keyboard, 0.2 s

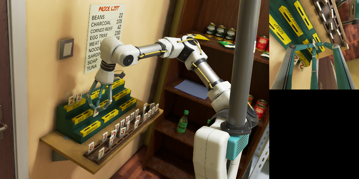R -73 571 954, -12 99 7, -2 7 -100, 1, tips 0 -5 198, 9 6 199, -4 2 199. Base. Camera 711, 7 43 90, 99 -17 0

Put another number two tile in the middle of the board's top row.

> a12 r19 w41 k1 l1 z7
